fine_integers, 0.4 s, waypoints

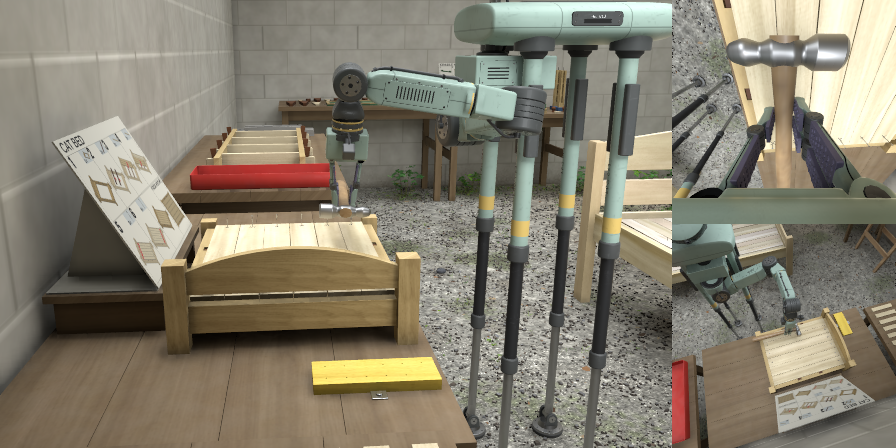R 567 343 183, 4 -14 -99, 100 -4 4, 22. Base. Camera 684 1664 489, -7 -96 -26, -100 8 -1
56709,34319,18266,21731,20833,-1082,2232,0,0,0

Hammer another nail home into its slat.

56687,33745,12555,21223,21062,-1104,0,1,-20,0
